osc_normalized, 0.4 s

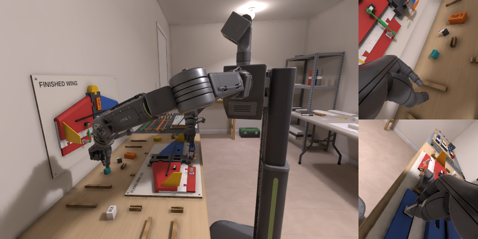R 305 4 53, -3 9 -100, -20 97 10, 0, tips 13 35 105, 13 49 106, 5 37 56, -8 35 50, -18 34 45. L 522 441 120, 0 0 -100, -91 42 0, 6, tips 13 -26 105, 13 -52 105, 6 -37 62, -8 -34 55, -18 -32 50. Base. Camera 51 915 426, 33 -92 -23, -94 -33 -3

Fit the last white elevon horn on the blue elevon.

[-0.002, -0.006, -0.048, 0.000, 0.000, 0.000, 0.99, 0.000, 0.000, 0.000, 0.000, 0.000, 0.000, 0.000, 0.000, 0.000, 0.000, 0.000, 0.000, 0.000, 0.000, 0.000, 0.000, 0.000, 0.000, 0.000, 0.000, 0.000, 0.85, 0.000, 0.000, 0.000, 0.000, 0.000, 0.000, 0.000, 0.000, 0.000, 0.000, 0.000, 0.000, 0.000, 0.000, 0.000, 0.000, 0.000, 0.000]
